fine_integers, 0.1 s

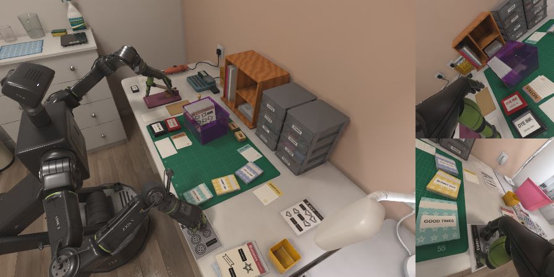R 414 -523 17, 2 0 -100, 82 -57 2, 28, tips 14 24 124, 24 68 125, 7 68 125, -10 40 67, -21 39 59. L 504 75 212, 0 0 -100, -100 0 0, 96, tips 15 12 123, 21 -106 124, 4 -106 125, -13 -107 122, -28 -104 102. Camera 299 -893 802, 32 65 -69, 90 -44 -1
41383,-52347,1696,27788,14462,316,2848,1436,2442,12436,2362,6796,12547,680,6785,12525,-991,4002,6651,-2100,3918,5945,50423,7451,21155,22203,-22206,-48,9600,1502,1197,12309,2112,-10564,12424,398,-10618,12530,-1256,-10691,12154,-2814,-10436,10223

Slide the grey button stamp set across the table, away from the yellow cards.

39682,-52231,1391,27813,14499,113,3040,1376,2236,12473,2361,6807,12550,696,6849,12529,-977,4012,6687,-2068,3919,5945,50400,7470,21175,22199,-22217,-28,9600,1502,1196,12309,2112,-10563,12424,398,-10617,12531,-1256,-10692,12153,-2814,-10435,10223
